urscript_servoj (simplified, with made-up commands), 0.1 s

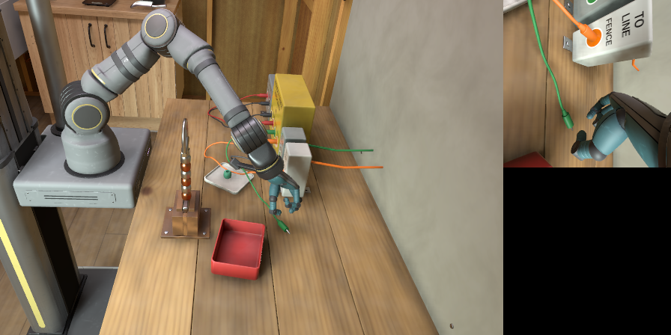R joints -22 45 -57 101 82 34 -119, 544 -198 44, 6 -53 -85, 87 44 -21, 14, tips 14 20 90, 14 58 91, 5 36 62. Torso joints 518. Base. Camera 375 -840 644, 10 81 -58, 99 -6 8
servoj([-0.3898, 0.7864, -0.9942, 1.7673, 1.4387, 0.5970, -2.0723])
rq_move(209)
set_thumb([0.014, 0.020, 0.090])
set_index([0.014, 0.058, 0.091])
set_middle([0.005, 0.036, 0.062])
set_torso([0.518])
set_base([0.000, 0.000, 0.0000])

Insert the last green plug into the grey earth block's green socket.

servoj([-0.3762, 0.7858, -0.9750, 1.7727, 1.4712, 0.5890, -2.1091])
rq_move(210)
set_base([0.000, 0.000, -0.0003])
